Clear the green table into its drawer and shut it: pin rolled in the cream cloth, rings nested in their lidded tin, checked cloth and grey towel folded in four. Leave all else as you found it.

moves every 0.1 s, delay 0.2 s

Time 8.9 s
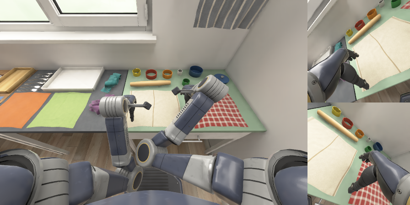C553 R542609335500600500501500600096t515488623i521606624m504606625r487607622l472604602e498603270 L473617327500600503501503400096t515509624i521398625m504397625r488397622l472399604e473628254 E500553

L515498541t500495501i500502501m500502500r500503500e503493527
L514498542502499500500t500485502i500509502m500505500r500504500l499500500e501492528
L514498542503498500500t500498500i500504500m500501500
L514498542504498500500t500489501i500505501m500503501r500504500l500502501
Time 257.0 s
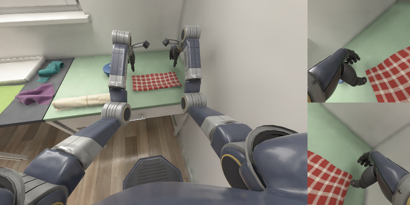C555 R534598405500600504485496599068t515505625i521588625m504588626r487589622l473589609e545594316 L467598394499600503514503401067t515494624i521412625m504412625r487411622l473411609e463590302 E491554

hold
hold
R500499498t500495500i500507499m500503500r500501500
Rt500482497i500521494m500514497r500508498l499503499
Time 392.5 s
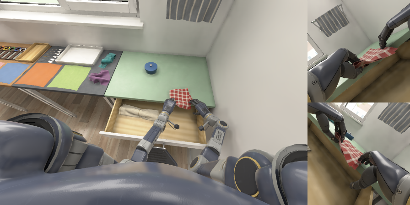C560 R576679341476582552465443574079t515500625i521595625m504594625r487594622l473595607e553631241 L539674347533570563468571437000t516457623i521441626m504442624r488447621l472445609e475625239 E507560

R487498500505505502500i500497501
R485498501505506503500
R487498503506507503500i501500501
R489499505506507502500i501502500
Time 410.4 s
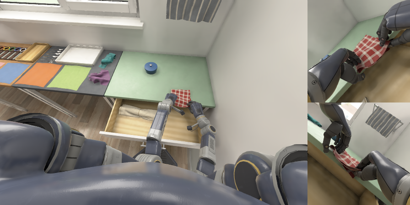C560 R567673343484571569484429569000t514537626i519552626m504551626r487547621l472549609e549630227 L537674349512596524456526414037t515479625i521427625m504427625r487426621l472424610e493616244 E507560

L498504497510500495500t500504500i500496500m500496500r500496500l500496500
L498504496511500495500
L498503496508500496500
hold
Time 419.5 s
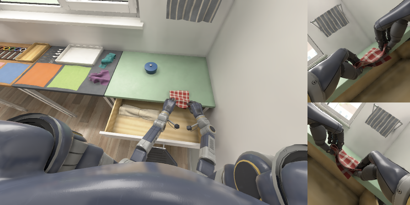C560 R567673344485571569485429569000t514537626i519552626m504551626r487547621l472549609e549630227 L539674347532571563467571437001t517458622i522442625m504443625r487447622l473445609e474626240 E507560

hold
R499501500501500500500 L499500500501500499500t500490496
R499502501t502519493i501489496m500495497r500502500l500502500 L500501501502500499500t500491497i499508497m500503499
R499502501502500501500t502505497i502501499m500504499r500508500l499507500 L500501502502500499500t499495498i499506498m500502499r500498500l499498500
R499502501t501503499i501501499l500506500 L500500501502500499500t499504501i499500500m500498500r500493500l499493500
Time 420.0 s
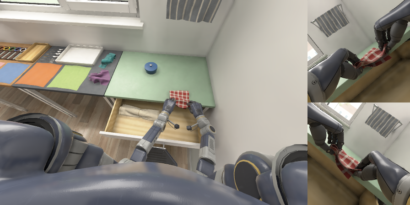C560 R567673344485570570485428568000t514537626i519553626m504551626r487547621l472549609e549630228 L538674347533570563468571438001t517458622i522442625m504443625r487447622l473445609e474626240 E507560

R499502502502500501500t500493499i500512500m500512500r500510500l500515500 L500500502502500499500t498511502i500495500m500494500r500489500l500494500
R499501502t500496500i500505499m500506500r500505500l500506500 L501501502502500499500r500492500l500493500
R499500502502499501500t500489500i500512499m500514500r500510500l500510500 L501501501502500499500t499513501i500491500m500492500r500491500l500492500
R499500501503499500500t500497500i500502499m500503500r500505500l501503500 L500499501503500498500t500505500i500496500m500497500r500497500l500494500
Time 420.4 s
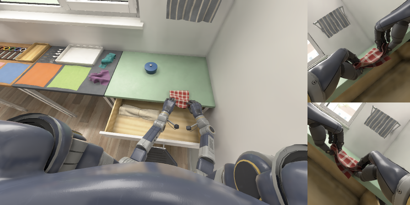C560 R567674344484568572486427566004t515538625i521557626m504556625r487555621l472557609e549630228 L539674348534568565469573440006t516462623i521441625m504441625r487441622l472440609e474626241 E507560

R499500501503500500500t500491500i500508500m500508500r500511500l500509500 L500499501t500507500i500493500m500493500r500493500l500491500
R499500501502500501500t500496500i500503501m500502501r500505500l500505500 L500500501502500499500t500503500i500497500m500496500r500496500l500495500
R499500501502500501500t500491500i500508500m500508500r500509500l500510500 L501500500502500499500t500507500i500493500m500493500r500493500l500493500
R499501501502500500500t500497500i500503500m500502500r500503500l501504500 L500500501502500499500t500504500i500497500m500497500r500496500l500497500
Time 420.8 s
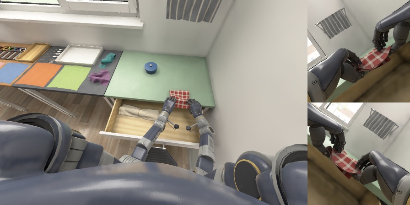C560 R566674345483565574486424564021t515529624i521565625m504566625r487564621l472566609e550630230 L539674349535565567470576442024t515473624i521433625m504434625r487433622l472432609e475626243 E507560

R499500501502500500500t500492500i500507500m500507500r500508500l501508500 L500500501503500499500t500507500i500494500m500494500r500493500l500493500
R499500500502500500500t500497500i500503500m500502500r500503500l500502500 L500500500502500499500t500504500i500497500m500496500r500496500l500496500
R500500494499500500500t500493500i500507500m500507500r500507500l500507500 L497500495499500500500t500508500i500492500m500492500r500493500l501492500
R501500488496500499500t500498500i500502500m500503500r500502500l500502500 L494501490496500501500t500503500i500497500m500497500r500497500l501497500
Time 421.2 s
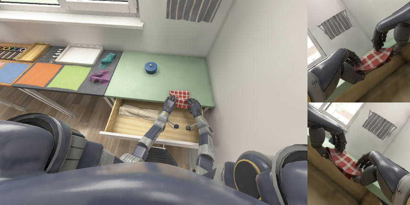C560 R566675346483563576486422561035t515522625i521572625m504572625r487572621l473575609e550631231 L540675350536563569471578445037t515479624i521427625m504427625r487426622l472425609e475626245 E507560

R502501485495500499500t500493500i500506500m500507500r500506500l500506500 L493501487496500502500t500509500i500491500m500492500r500491500l500492500
R502501484495500499500t500497500i500502500m500503500r500503500l500502500 L493501487496500502500t500503500i500497500m500497500r500497500l500497500
R502500485495500499500t500493500i500507500m500506500r500507500l500505500 L493501487495500502500t500510500i500490500m500490500r500491500l500491499
R502499487494500499500t500497500i500503500m500502500r500503500 L492501488495500503500t500503500i500497500m500497500r500498500l500498500
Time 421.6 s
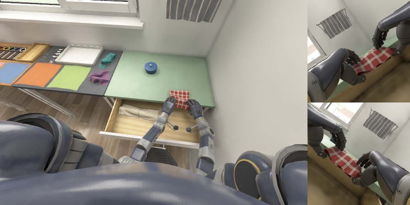C560 R567675342483566573486425564047t515516625i521578625m504578625r487578621l473580610e549630228 L538675346535565567470576442051t515486624i521420625m504420625r487420622l473417610e473626241 E507560

R500492492492503498500t501497500i500504500m500503500r500503500l500503500 L489498488t500508500i500492500m500492500r500492499l500493498
R498482498490507498500i500501500m500501500 L486495489t500503500i500497500m500497500r500497499l500498499
R497477500489509498500 L485494490t500507500i500493500m500493500r500493500l500493497
R498477501490509498500 L485494491
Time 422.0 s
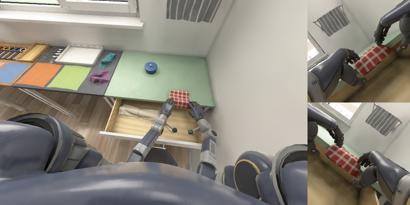C560 R568674337487575565486434573057t515511625i521583625m504583625r487584621l472586610e547628220 L533675341533570563468571437069t515495624i521411625m504411625r487411622l473410609e467626233 E507560

R499485501494506499500 L490496494l500497499
R499494500 Ll500500501
R500499499 Ll500500501
hold
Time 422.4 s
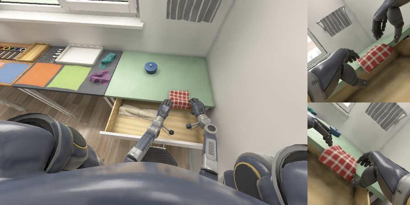C560 R568667337495582557493443582058t515510625i521584625m504583625r487584621l472586610e549627216 L529673338533570563468571438079t514500624i521406625m504406625r487406622l472404607e464626230 E507560

hold
hold
R496497502497504500500t500502500i500499500m500499500r500498500l500499500
R493494506494508501500t500507500i499496500m500498500
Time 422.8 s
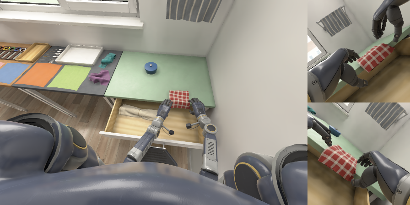C560 R568666337495582557493443582058t515510625i521584625m504583625r487584621l472586610e548627216 L529673338533570563468571437079t514500624i521406625m504406625r487406622l473406607e464626230 E507560

R492491508493509501500t500502500i500499500m500499500r500497500l500498500
R493490508493510501500t500507500i500496500m500497500
R494490508493510501500t500499500i500498500r500498500
R494489509493511501500t500503500m500499500l500498499e488503515
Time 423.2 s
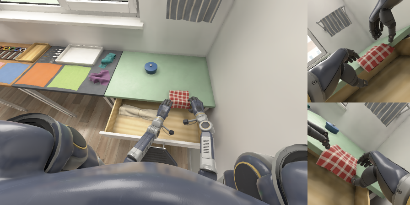C560 R566664340500587550503450587052t515514625i521581625m504582625r487582621l472584610e547628218 L529673338533570563468571437079t514500624i521406625m504406625r487406622l473406607e464626230 E507560

R493489510491512501500t499499500i500499500m500498500r500498500l500499499e493504517
R493489511491513501500l500498500
R493490511491513501500t499500500i500498500m500497500r500498500l500498500
R493492511491513501500t500504500i500498500m500499500
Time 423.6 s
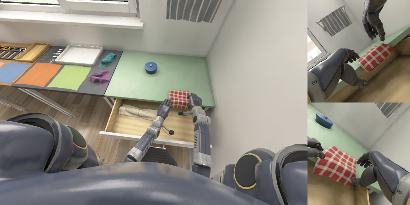C560 R563660344505592538519461590048t515516625i521579625m504579625r487580621l472582609e545629225 L529673338533570563468571437079t514500624i521406625m504406625r487406622l473406607e464626230 E507560

R494494511491513501500t500501500i500499500m500499500
R493497512493513502500
R492500513494514504500t500498500
R492502514495514504500
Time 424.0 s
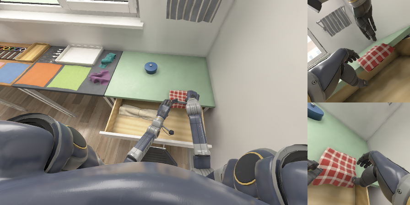C560 R561658348510596526535473590045t515518625i521577625m504578625r487578621l472580609e554631234 L529673338533570563468571437079t514500624i521406625m504406625r487406622l473406607e464626230 E507560

R493504514495514504500
R493505514495514504500
R493506514495514504500
R492506514495514504500
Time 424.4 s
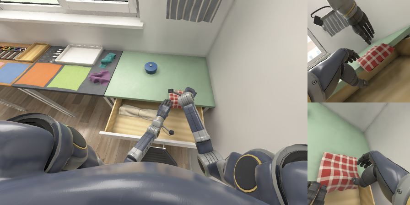C560 R558659354508599515557483581046t515516625i521577625m504577625r487578621l472580609e564629254 L529673338533570563468571437079t514500624i521406625m504406625r487406622l473406607e464626230 E507560

R492506514495514504500
R494507513495513504500
R495508511495511503500
R496510506497507502500
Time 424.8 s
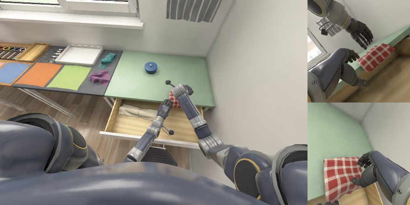C560 R555662360505600507572492569046t515516625i521577625m504577625r487578621l472580609e565625266 L529673338533570563468571437079t514500624i521406625m504406625r487406622l473406607e464626230 E507560

R497512502
R499513500
R500513500e502499501
R500509500
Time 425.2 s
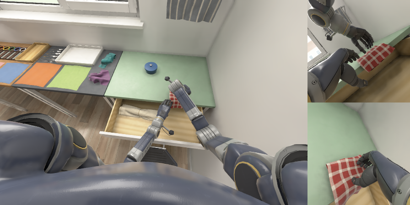C560 R553667363502600502579497561046t515516625i521577625m504577625r487578621l472580609e563622273 L529673338533570563468571437079t514500624i521406625m504406625r487406622l473406607e464626230 E507560

hold
hold
hold
hold
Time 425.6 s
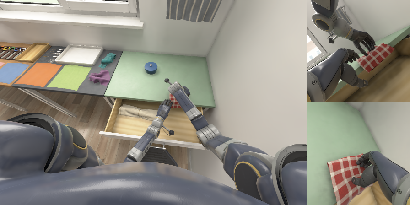C560 R553671363502600502579497561046t515516625i521577625m504577625r487578621l472580609e564622273 L529673338533570563468571437079t514500624i521406625m504406625r487406622l473406607e464626230 E507560

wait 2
R499500499
R499501499
R500502499
hold
R500501499
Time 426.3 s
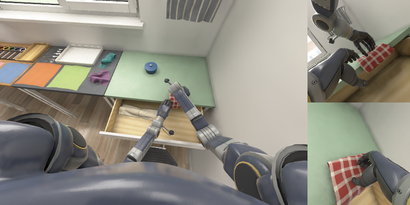C560 R553671363502600502579497561046t515516625i521577625m504577625r487578621l472580609e564622273 L529673338533570563468571437079t514500624i521406625m504406625r487406622l473406607e464626230 E507560

hold
hold
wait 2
R500500500500498500500
R500500504500493500500t501501499
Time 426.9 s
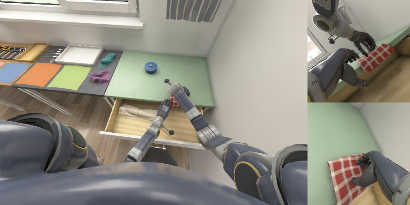C560 R553672363502600502579497561047t515516625i521577625m504577625r487578621l472580609e564622273 L529673338533570563468571437079t514500624i521406625m504406625r487406622l473406607e464626230 E507560

R500501506500489500500
R501500507500488500500
R501500507500487500500
R501500508501487500500
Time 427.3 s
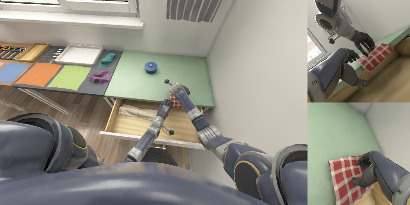C560 R554672366502600501570498572047t515516624i521577625m504577625r487578621l472580609e565622273 L529673338533570563468571437079t514500624i521406625m504406625r487406622l473406607e464626230 E507560

R500500506501487500500
R500501504500487500500t500502501
R500501503500487500500
R501501501500487500500
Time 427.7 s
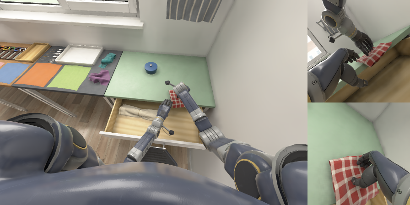C560 R554672369501600502554498584047t516516624i521577625m504577625r487578621l472580609e568622271 L529673338533570563468571437079t514500624i521406625m504406625r487406622l473406607e464626230 E507560

R501501499500487500500
R501501498501488500500
R501501498501488500500t498501500
R501502497500487500500
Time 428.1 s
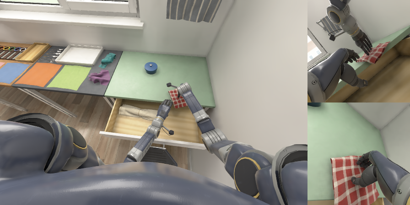C560 R554672369501600502537498593045t516517625i521577625m504577625r487578621l472580609e570623268 L529673338533570563468571437079t514500624i521406625m504406625r487406622l473406607e464626230 E507560

R501502497500487500500
R501501497500487500500t497499500
R501502497500487499500t497499499
R500502498500487499500t497498499
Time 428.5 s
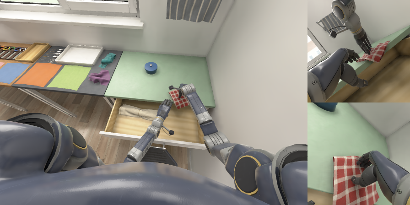C560 R554672369500600503521498598044t516518625i521577625m504577625r487578621l472580609e571624266 L529673338533570563468571437079t514500624i521406625m504406625r487406622l473406607e464626230 E507560

R501501497500487500500
R501501497500487500500t498497500
R500501496500487500500
R500501495500487500500
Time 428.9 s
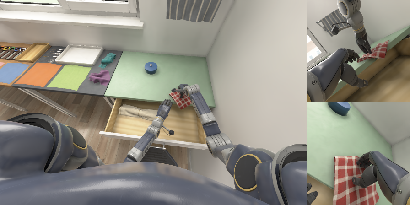C560 R555672368500600502499498600045t514517624i521577625m504577625r487578621l472580609e574623265 L529673338533570563468571437079t514500624i521406625m504406625r487406622l473406607e464626230 E507560

R500501494500487500500
R500502493500487500500
R500502493500487500500t499497501
R500501492500487500500
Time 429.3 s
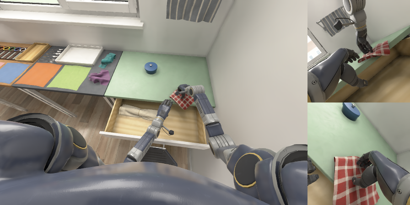C560 R555672366500600503479497598045t514517624i521577625m504577625r487578621l472580609e576623263 L529673338533570563468571437079t514500624i521406625m504406625r487406622l473406607e464626230 E507560

R500502491499487501500
R499502490499487501500t500497501
R499502490500487500500
R499502490500487500500
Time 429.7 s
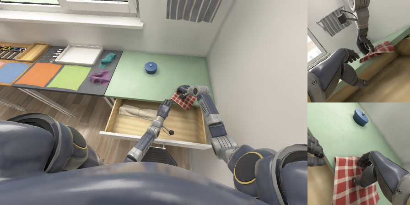C560 R555672364499600503463497593045t514517624i521577625m504577625r487578621l472580609e578623263 L529673338533570563468571437079t514500624i521406625m504406625r487406622l473406607e464626230 E507560

R500502490499487500500t501496500
R500502490499487500500
R499502491500489500500t501496500
R499502494500494500500t501496500
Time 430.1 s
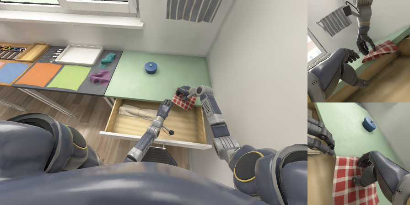C560 R555672360499600502444498583046t514517625i521577625m504577625r487578621l472580609e581622262 L529673338533570563468571437079t514500624i521406625m504406625r487406622l473406607e464626230 E507560

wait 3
Rt501497500
hold
R498501499500497501500t502497500
R497501499500493501500
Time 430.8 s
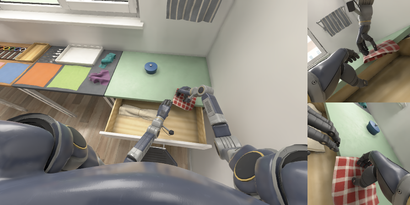C560 R555672359499600502439497579047t514516624i521577625m504577625r487578621l472580609e581622262 L529673338533570563468571437079t514500624i521406625m504406625r487406622l473406607e464626230 E507560

R497502499499492500500
R496502499499491500500t501499500
R496501499500491500500
R496501500500492501500i500499500r500498500l500498500
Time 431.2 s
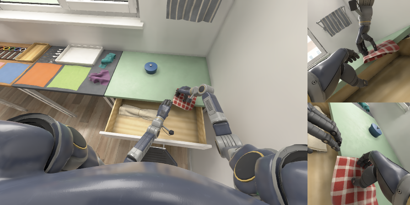C560 R554672359498600502433497574048t516514624i521577625m504577625r487578621l472580609e582620264 L529673338533570563468571437079t514500624i521406625m504406625r487406622l473406607e464626230 E507560

R496501500500492501500t499507500i500497500m500498500r500493500l500494500
R496501500500491500500t499513499i500494499m500497499
R497501500500491500500t500518498i500492499m500496499
R496501500500492501500t500512498m500496499r500497500l500497500
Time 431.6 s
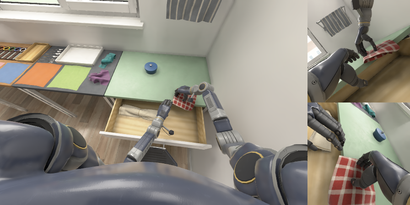C560 R553672360498600502423497564047t516514624i521576625m504576625r487574622l472576609e583618269 L529673338533570563468571437079t514500624i521406625m504406625r487406622l473406607e464626230 E507560

R497501500500495501500t500505500i500497500m500497500r500496500l500496500
R498500499m500497500r500495500l500495500
Rt499498501l500496500
Rm500498500r500497500l500497500
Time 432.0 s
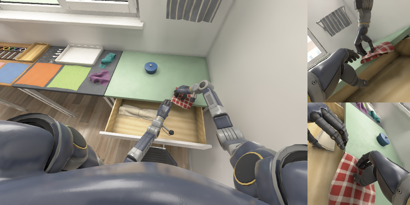C560 R552672360497600501417497556029t516526623i521569625m504572624r487569622l472571609e584617271 L529673338533570563468571437079t514500624i521406625m504406625r487406622l473406607e464626230 E507560

Rr500498500l500497500
R499499499t499498501m500499501r500498500
R500495499500501500500
R501488498500502500500m500499500
R501483497501503501500i500499501m500498500r500499500l500499500
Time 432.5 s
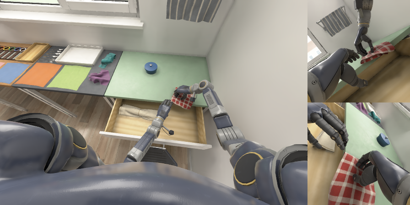C560 R552672360497600501417497556029t515525624i521569625m504570625r487565621l472567609e584617271 L529673338533570563468571437079t514500624i521406625m504406625r487406622l473406607e464626230 E507560

R501482497501503501500t500496500i500505501m500505500r500509500l500508500
R503485494502505502500t500491500i500510500m500510500r500512500l500514500
R507490491505508504500t500496500i500506500m500506500r500508500l500508500
R510494487507510506500t500495500i500505500m500505500r500507500l501507500
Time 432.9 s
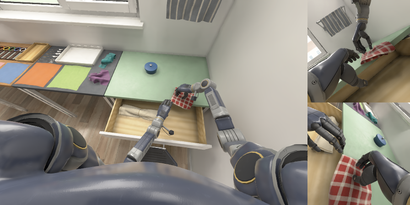C560 R552666359496600502420496559031t515523624i521569626m504569625r487566622l472568609e584617269 L529673338533570563468571437079t514500624i521406625m504406625r487406622l473406607e464626230 E507560

R511496484508510506500t500501500i500499500m501500500r500502500l501502500
R511498484508510506500t500495500i500504500m500504500r500506500l500506500
R511499484508510506500t500499500i500499500m500500501r500501500l500501500
R511499484508510507500t500495500i500505500m500504500r500505500l500504500
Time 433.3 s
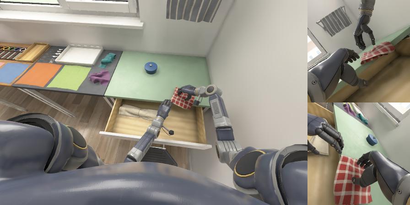C560 R557663354489598515431482570044t515517624i521577625m504577625r487577622l473579609e578626252 L529673338533570563468571437079t514500624i521406625m504406625r487406622l473406607e464626230 E507560

R511498484508511507500t500499500i500501500m500499500r501500500l500501500
R511498484508511506500t500496500i500505500m500504500r500504500l500504500
R511499484508510506500t500499500i500500499m500501500r500501500l500501500
R511500484508510506500t500496500i500504500m500505500r500504500l500503500
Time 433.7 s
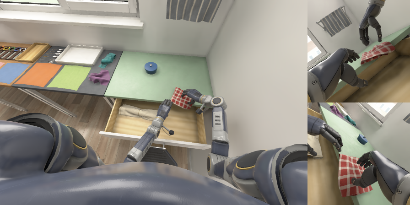C560 R562662348482594529445466576051t515514625i521580626m504579625r488580622l472583609e564630240 L529673338533570563468571437079t514500624i521406625m504406625r487406622l473406607e464626230 E507560

R511502485507510506500r500503500
R511506487507510505500
R512509488508509504500
R512513489509507504500
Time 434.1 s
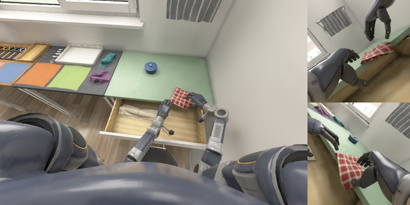C560 R567662342479588543461452579059t515510625i521584626m504584626r488584622l472587609e550631235 L529673338533570563468571437079t514500624i521406625m504406625r487406622l473406607e464626230 E507560

R512516490509507503500
R512518491508507503500
R512518492508507503500
R513518492508507503500
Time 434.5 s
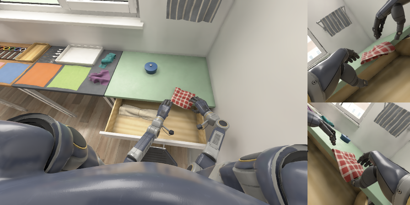C560 R572668338481580557473440576060t515510625i521584626m504584626r488585622l472587609e543630234 L529673338533570563468571437079t514500624i521406625m504406625r487406622l473406607e464626230 E507560

R512519492508507503500
R509514494506505502500
hold
R500500499
